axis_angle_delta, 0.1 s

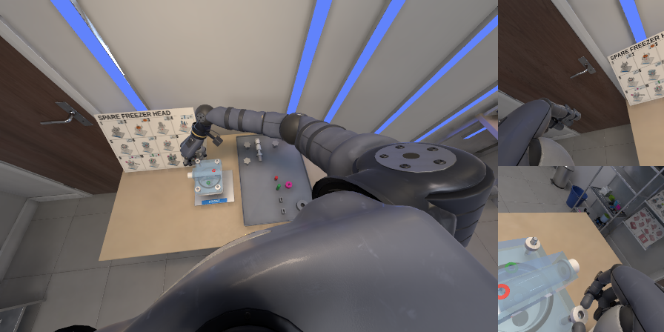R 520 -5 163, -1 -1 -100, -14 99 -1, 8, tips 17 31 107, 18 63 107, 6 44 66, -10 42 59, -21 41 54. L 414 449 536, 0 0 -100, -100 0 0, 96, tips 15 12 123, 21 -106 124, 4 -106 125, -13 -107 122, -28 -104 102. Base. Head -29 62. Camera 106 -30 791, 41 -22 -89, -48 -88 0

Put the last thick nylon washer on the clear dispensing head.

right position: -0.1 0.0 -0.5; rotation: 0.94 -0.33 0.13 0.1; gripper: 0.5; thumb: 0.0 0.1 -0.1; index: 0.0 -0.3 -0.1; middle: 0.0 0.0 -0.1; ring: 0.0 0.0 0.0; little: 0.0 0.0 0.0
left position: 0.0 0.0 0.0
base: 0.0 0.0 0.0
